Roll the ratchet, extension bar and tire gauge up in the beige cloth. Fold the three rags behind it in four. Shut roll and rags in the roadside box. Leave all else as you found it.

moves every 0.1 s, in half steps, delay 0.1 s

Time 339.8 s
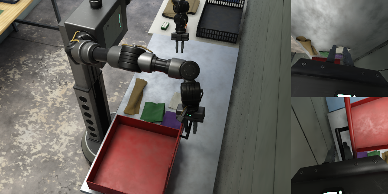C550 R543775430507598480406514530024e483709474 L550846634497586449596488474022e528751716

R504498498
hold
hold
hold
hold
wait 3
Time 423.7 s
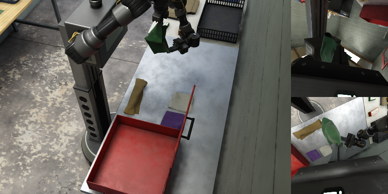C550 R517770609506596526547474585002e487685534 L527824613416497445555500416002e545776680

R517500489501524506500 L520498500502462498500e494454548
R517500487501524506500 L520498500502460498500e485460557
R517500487501524506500 L520500500504462496500e481468555
R517500489503524506500 L522498500504464496500e480474550
R519500488503524506500 L524496498504466498500e478478548
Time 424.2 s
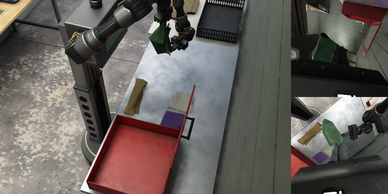C550 R522770606506596526565476572002e489687532 L532824613440499420580500440002e542766692

R519500486501522506500 L524496498504468498500e476484546
R517500485501522506500 L522496500504474498500e474488544
R517502487501524506500 L522496502506478499500e477490536
R517500487503524506500 L522496504506486499500e484488527
R517500487503522506500 L522496504506490497500e490486517
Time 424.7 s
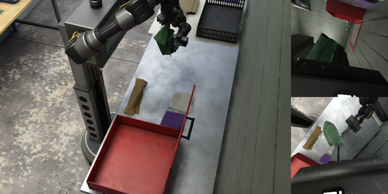C550 R527770603506596527580479556002e491689529 L538823613463504407593500463002e536762703

R517502485502522504500 L524496506508494497500e493482515
R517506485501522506500 L525496510510498497500e495478514
R517510485503522506500 L527498516516500495500e495470514
R517514485503524506500 L528500523521500492500e490466517
R518518483501524506500 L528500525523502492500e492460517
